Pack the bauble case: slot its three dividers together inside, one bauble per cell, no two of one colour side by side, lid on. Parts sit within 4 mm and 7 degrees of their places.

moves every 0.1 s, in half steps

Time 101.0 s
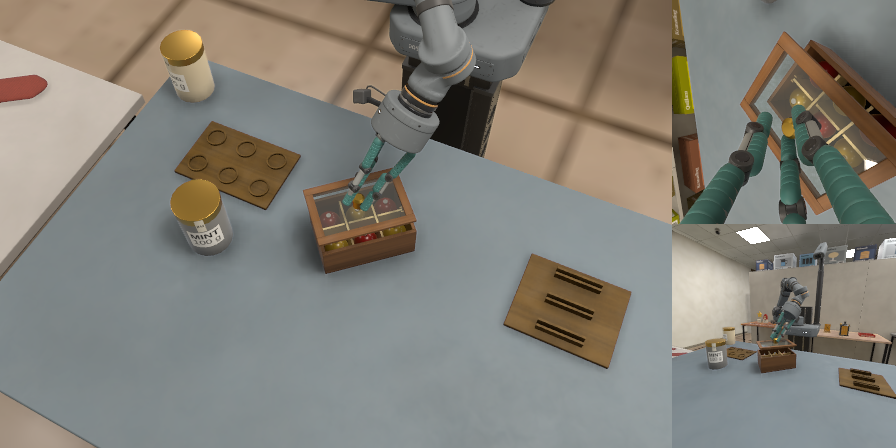C559 R493749409449578464482531593026e519671490

R500520500
hold
R500500500
hold
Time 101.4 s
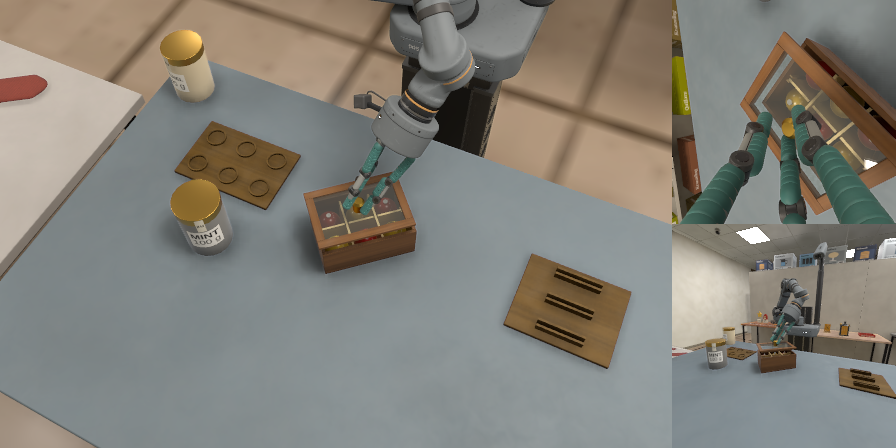C559 R493751409449578464482531593026e519672489

hold
R504502499
R508504497
R510504496
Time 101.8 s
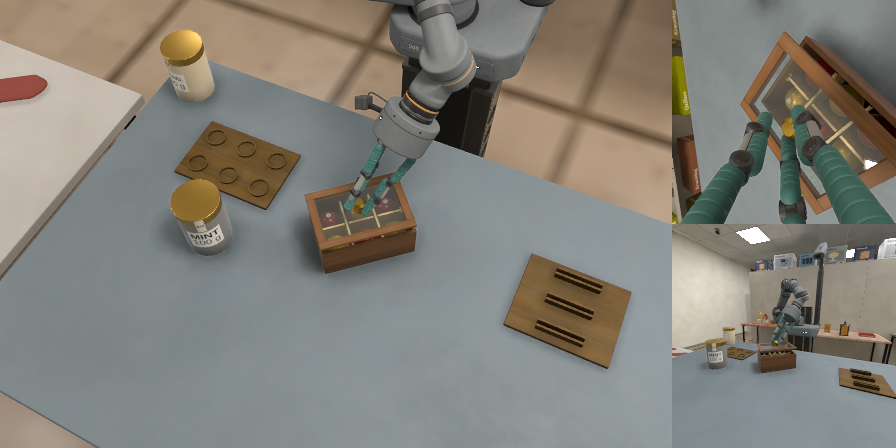C559 R494752409449578464482531593026e520672488

R507506496
R503510497501500499500
R500510500
R499510501
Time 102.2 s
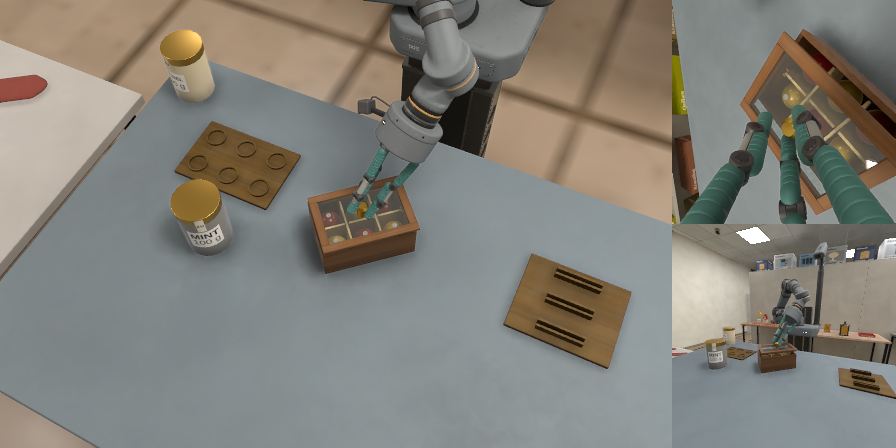C559 R495754408449579465482531594026e520673487

R499510501
R500510500
R500512500
R500512500
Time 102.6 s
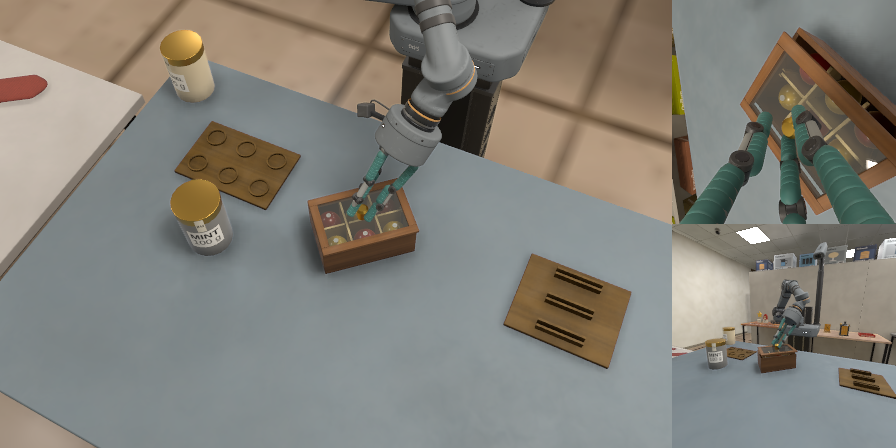C559 R495756408449579465482531594026e520674486

R501510501
R501510501
R500510500
R500514500
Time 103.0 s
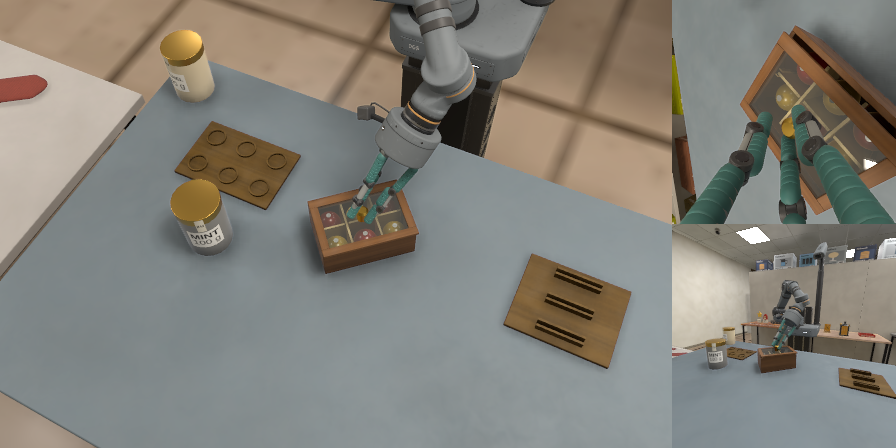C559 R495758408449578464482532593026e520675486

R499500499500500500500
R500500500503500500500
R500500497
R500500500501500501500
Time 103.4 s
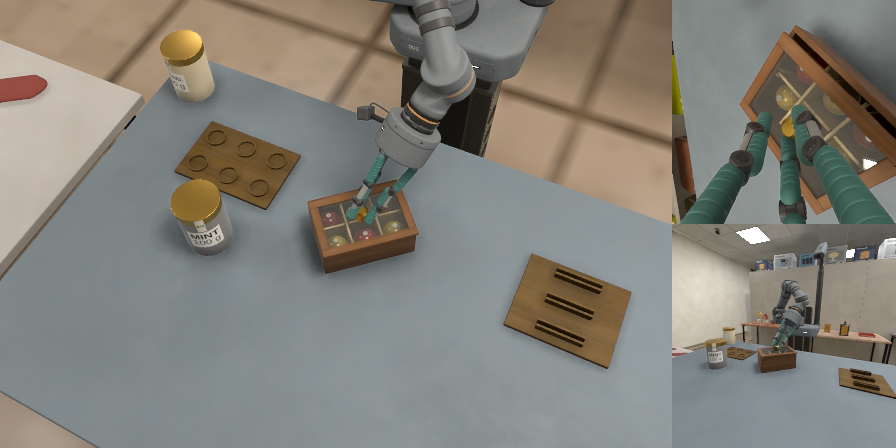C559 R495758408449579464483531593026e520675486

hold
hold
R500480500501500501500
R500458500
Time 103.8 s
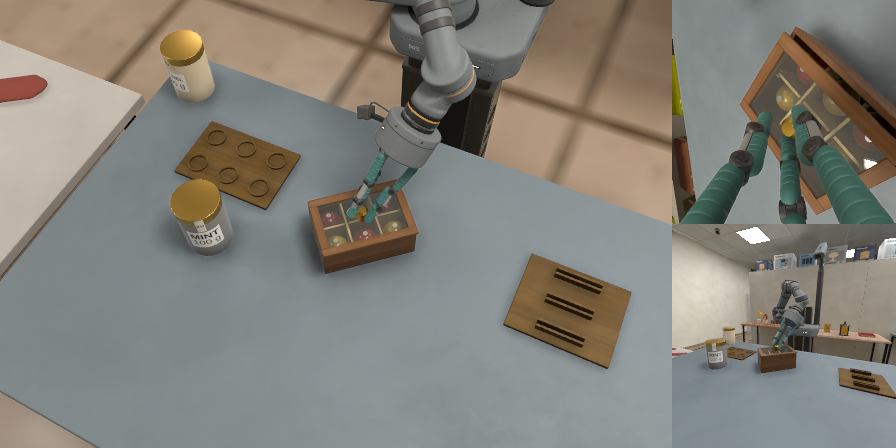C559 R495756408449578464482531593026e520674487

R500450500
R500458500
R500488500
R500518500
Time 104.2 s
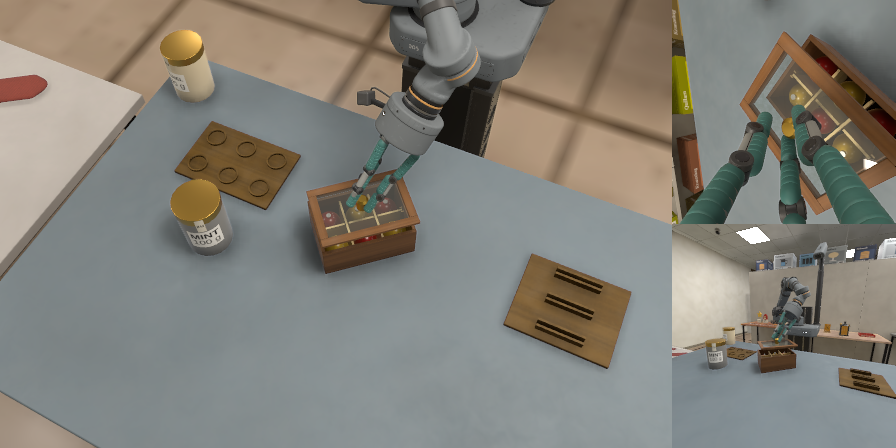C559 R495749408449579465482530594026e519671488

R500520500
R500508500
hold
hold
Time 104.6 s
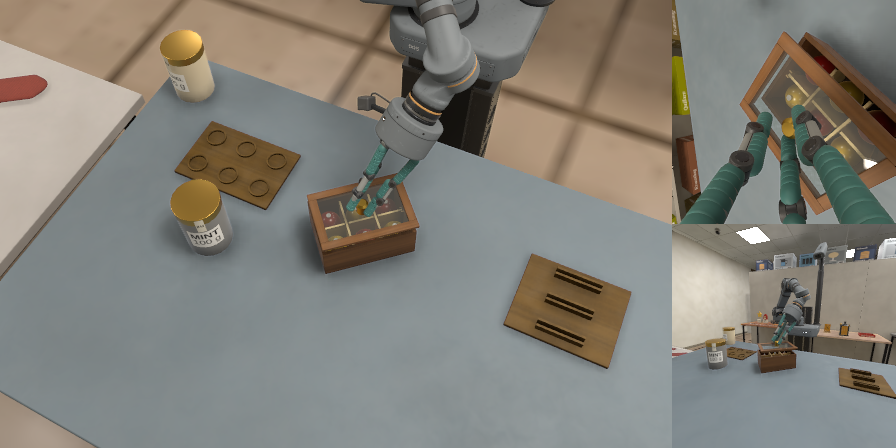C559 R495752408449578465482531594026e520672487

hold
R499502496
R497502492
R496504490501500499500
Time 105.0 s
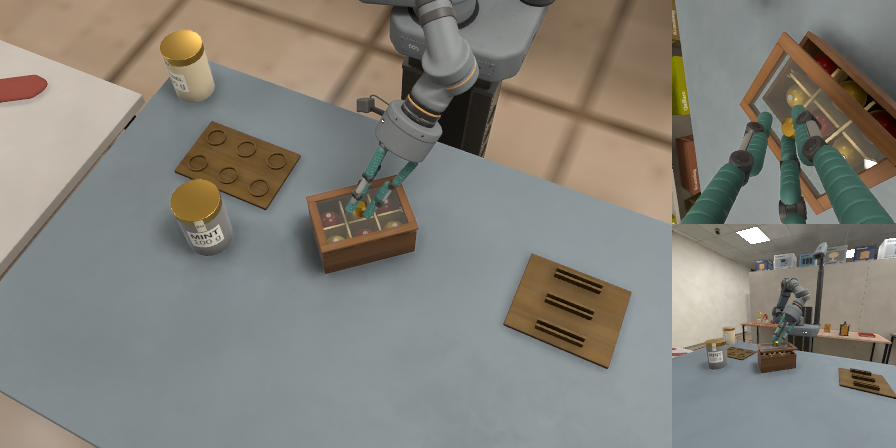C559 R494752407449579465482530594026e519672486

R497504492
R497506494
R499508499
R500510500
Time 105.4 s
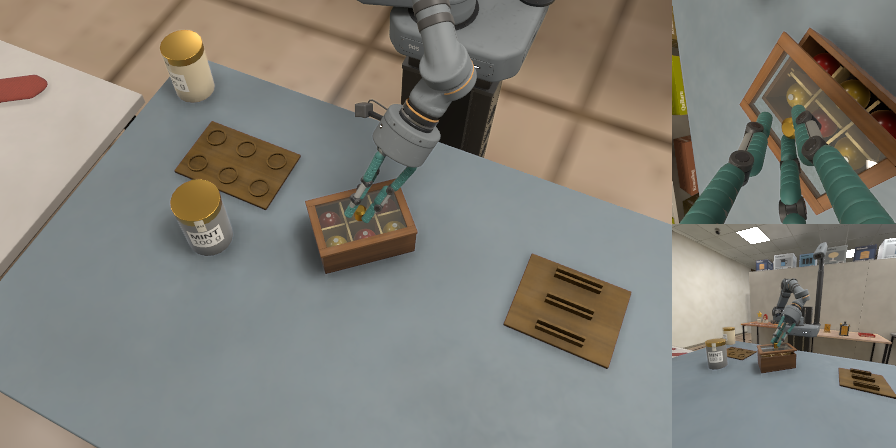C559 R494754406449579465483530594026e519673485

R501510501
R499510501
R499510501
R500512500
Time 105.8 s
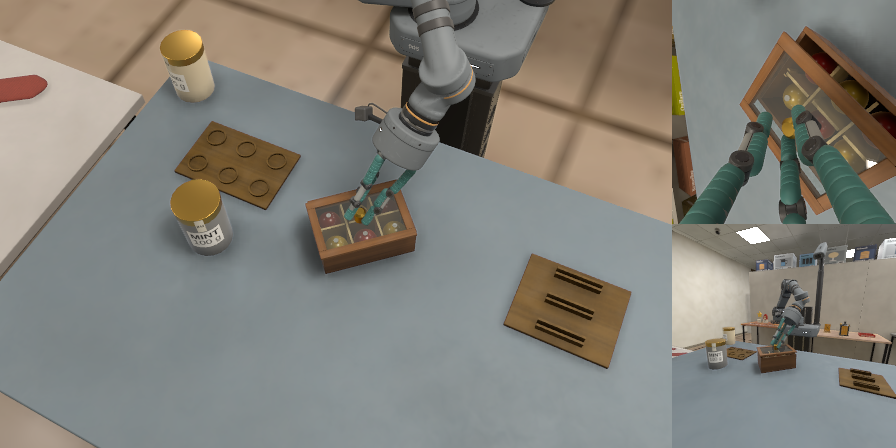C559 R494756406449579465483530594026e519674484

R501512499
R500510500
R501510501
R501510501
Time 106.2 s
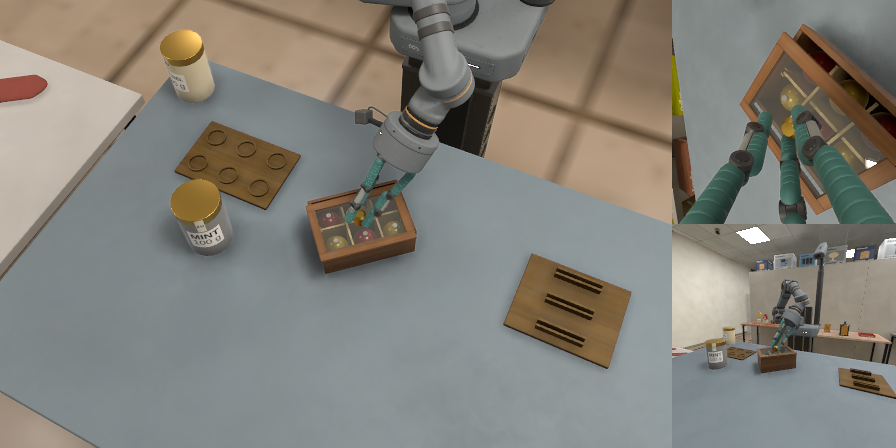C559 R494758406449579465482530594026e519675484

R500500500500500500500
hold
hold
hold
hold
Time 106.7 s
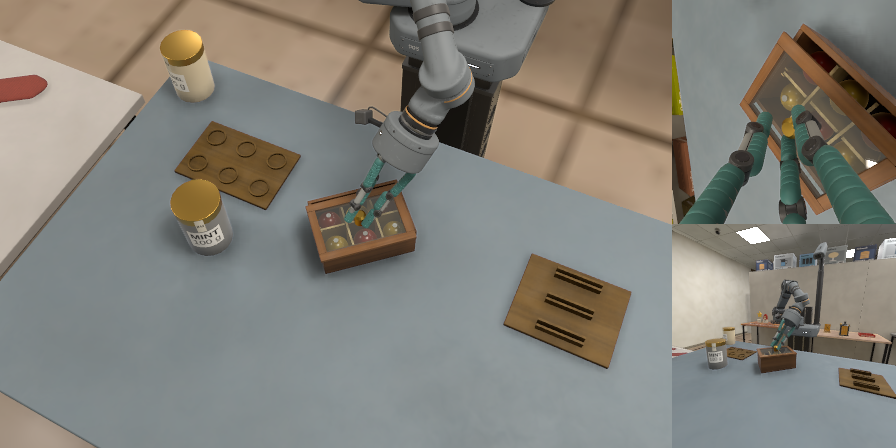C559 R494758406449579465482530594026e519675484

hold
R501498501
R501492501
R501486501
R501488510
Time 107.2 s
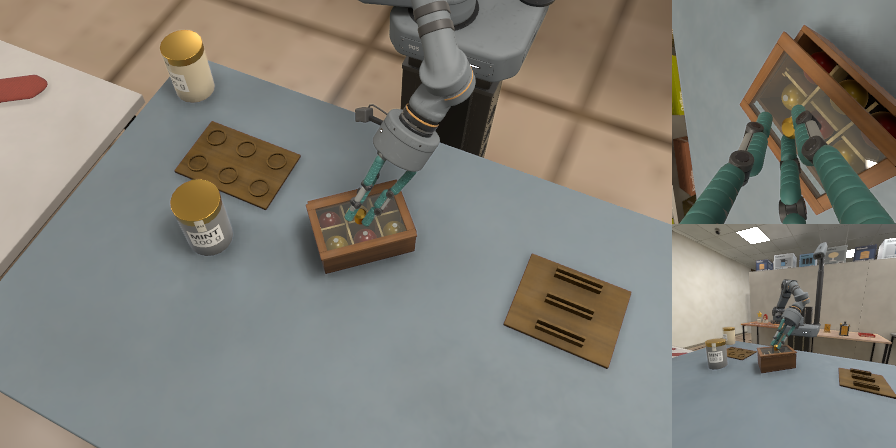C559 R494756406449579465483530594026e519674484

R502492521
R503498523
R501500518
R500502508
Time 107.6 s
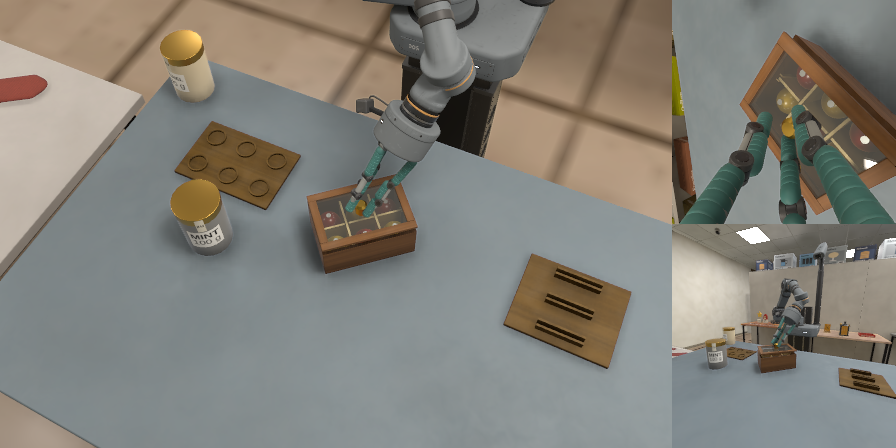C559 R495756411449579465482530594026e520672488

hold
hold
hold
hold
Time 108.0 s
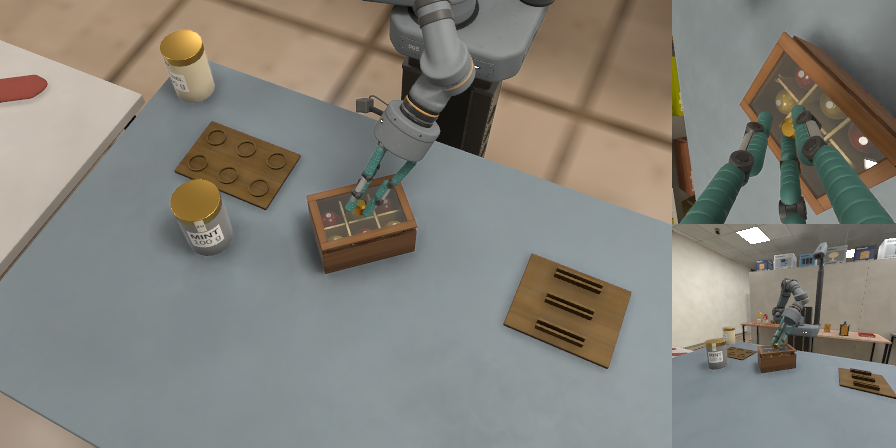C559 R494756411449579465483530594026e520672488

R500504503
R500508503
R499510501
R500510500
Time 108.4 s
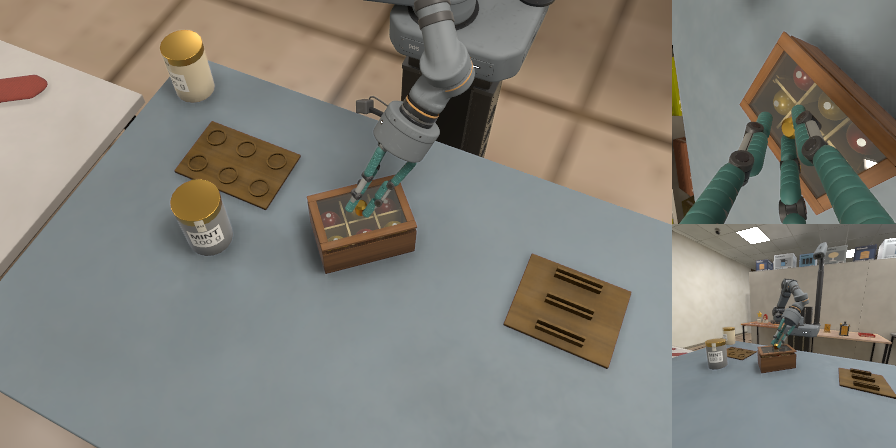C559 R494757411449579465483530594026e520672488

R500512500
R500512500
R500510500
R501510501
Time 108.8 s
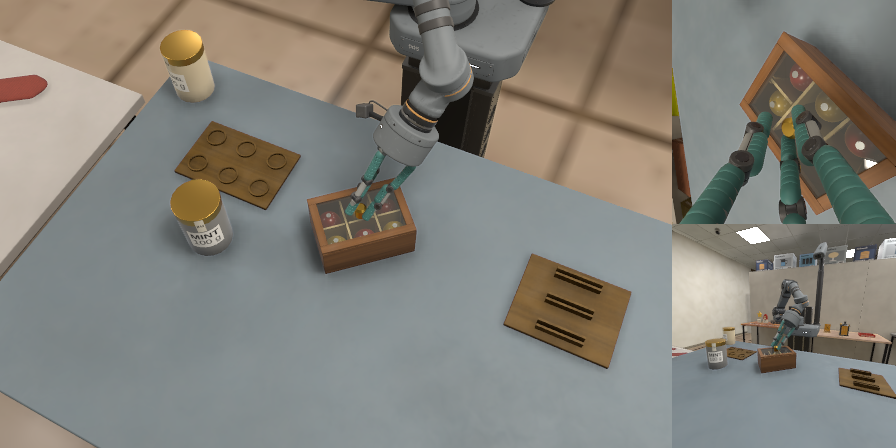C559 R494760411449579465482530594026e520674487

R501510501
R500500500
hold
hold
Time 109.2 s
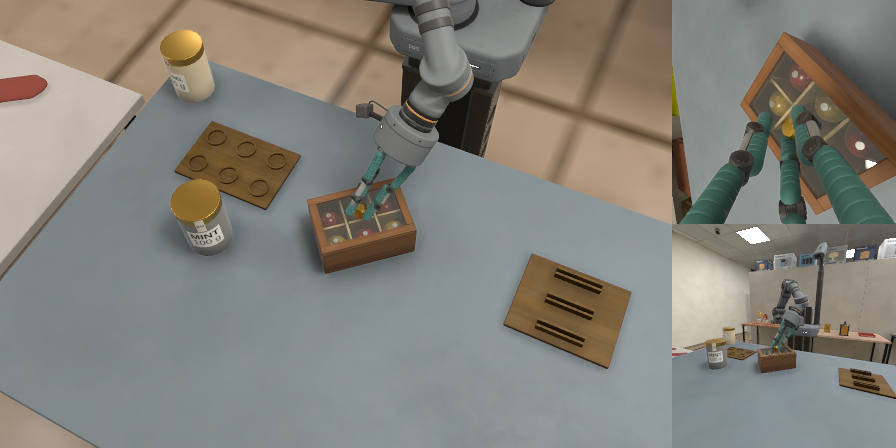C559 R494760411449579465482530594026e520674487

hold
hold
hold
R500500500500500500513
hold
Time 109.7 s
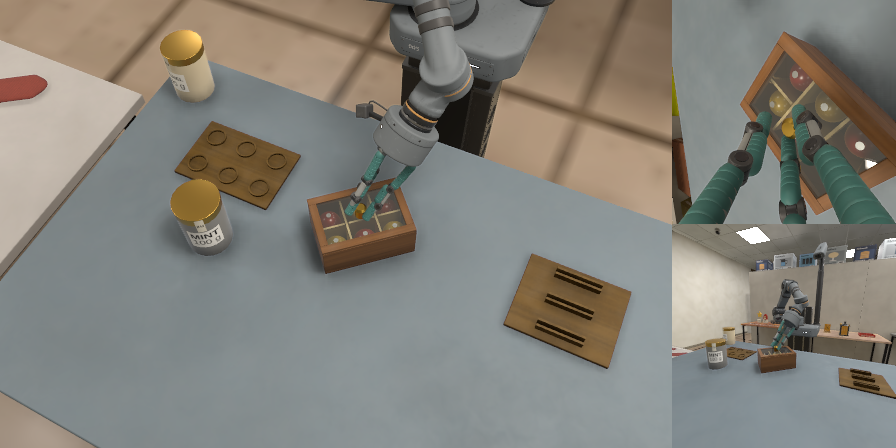C559 R494760411449579465482530594030e520674487

hold
hold
R501496501
R504482504
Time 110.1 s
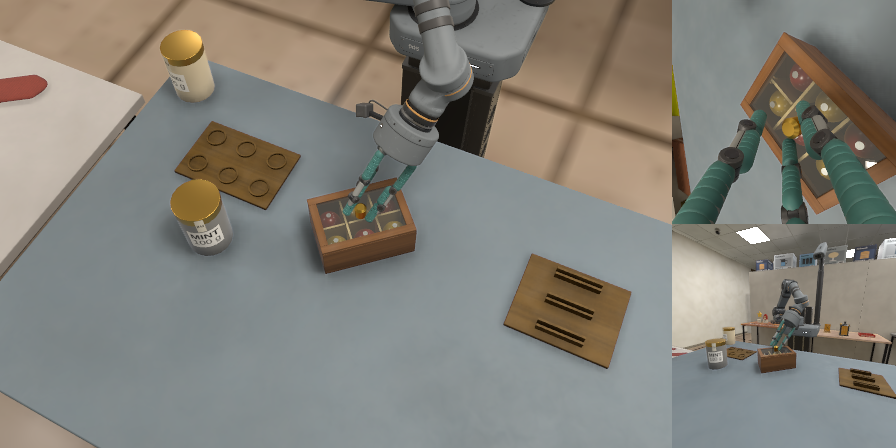C559 R494759411449579465482530594039e520673487

R510464507
R514446511
R517432511
R517426511501500499500
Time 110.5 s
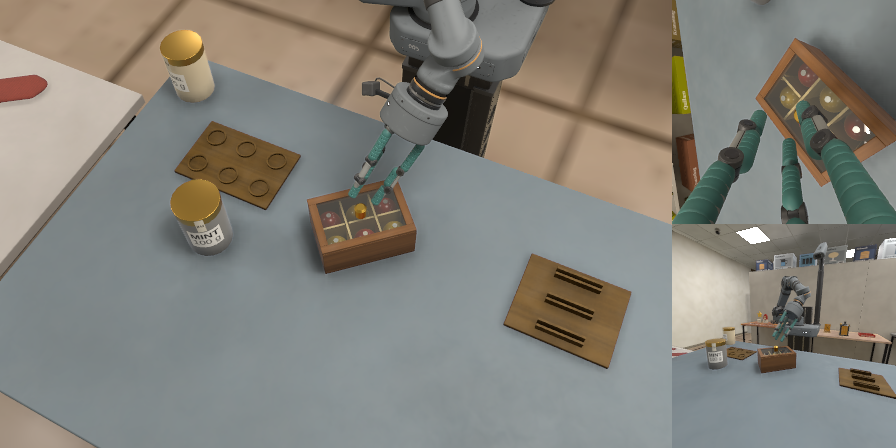C559 R498746413449579465482530594039e520667491

R517426511
R517432511
R514440511
R510454507
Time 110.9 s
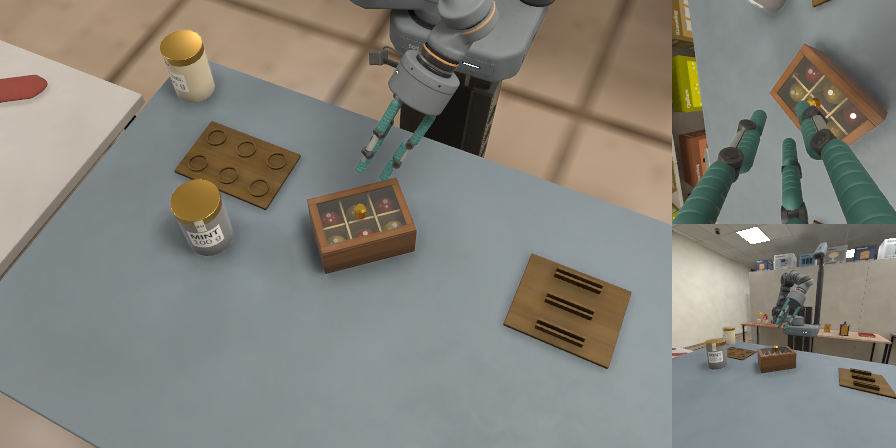C559 R501732416450579465482530594039e519661496

R507470504
R504486501
hold
hold
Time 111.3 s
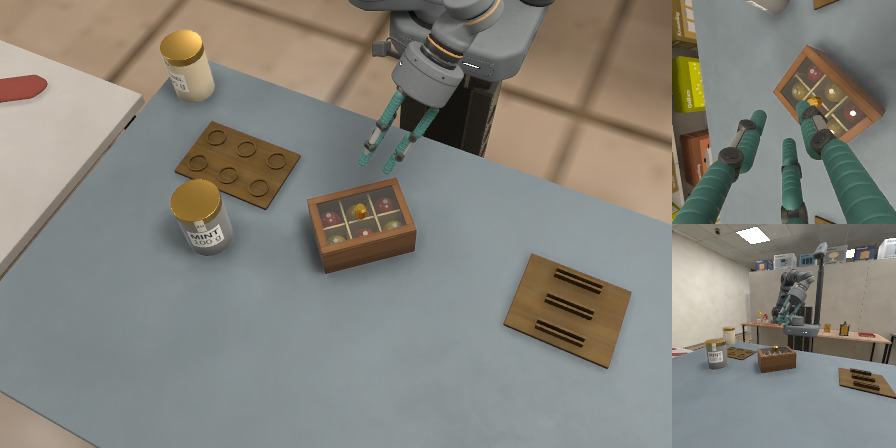C559 R502729416450579465482530594039e519660496

hold
hold
hold
hold
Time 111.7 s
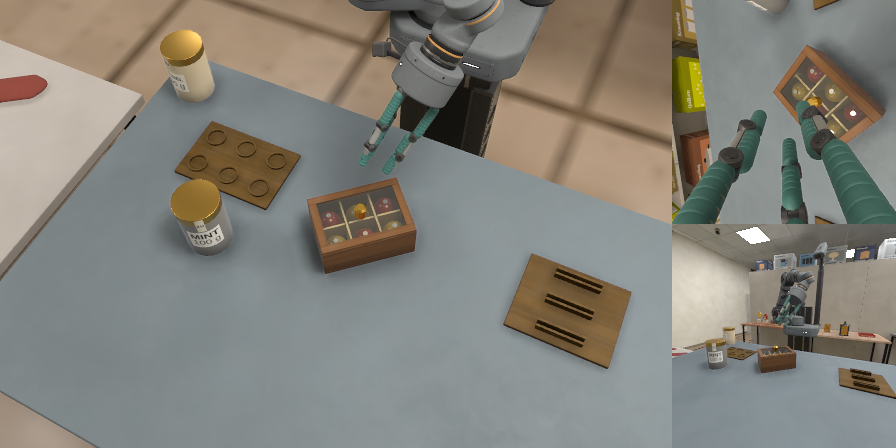C559 R502729416450579465482530594039e519660496

hold
hold
hold
hold
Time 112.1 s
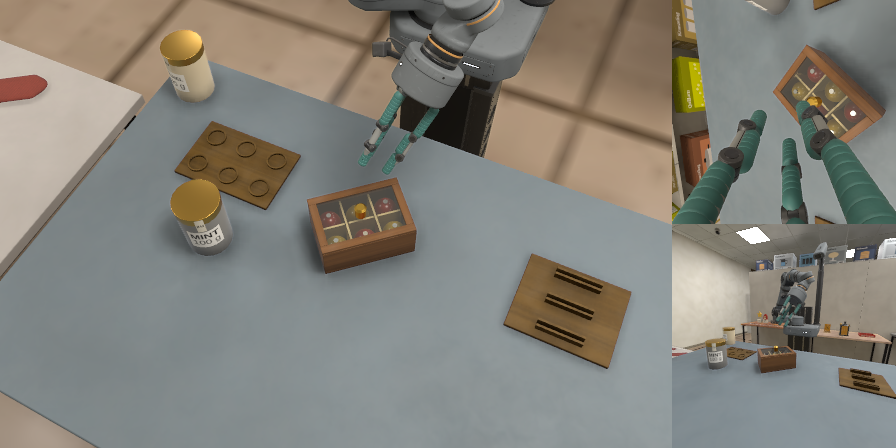C559 R502729416450579465482530594039e519660496

done
